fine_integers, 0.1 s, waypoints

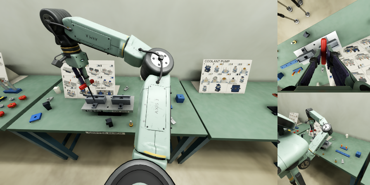R 629 282 269, 0 0 -100, 45 89 0, 15. Base. Head 1 41. Camera 241 2 539, 76 2 -65, 2 -100 0
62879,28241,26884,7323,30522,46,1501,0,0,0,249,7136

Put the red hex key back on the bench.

63817,24055,28548,11713,29116,92,0,-37,-53,1,408,7136
